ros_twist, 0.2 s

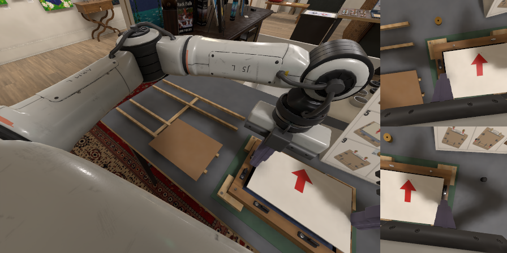R 326 -270 71, 0 -1 -100, -21 -98 1, 0. L 373 -52 70, 0 2 -100, -20 -98 -1, 0. Base. Camera 139 34 421, 58 28 -77, 44 -90 0

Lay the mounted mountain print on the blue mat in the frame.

right_twist: {linear: {x: 0.004, y: 0.000, z: -0.014}, angular: {x: 0.02, y: 0.11, z: 0.00}}
right_gripper: {position: 0.000}
left_twist: {linear: {x: 0.002, y: 0.000, z: -0.024}, angular: {x: 0.04, y: 0.12, z: 0.01}}
left_gripper: {position: 0.000}
cmd_vel: {linear: {x: 0.000, y: 0.000}, angular: {z: 0.00}}
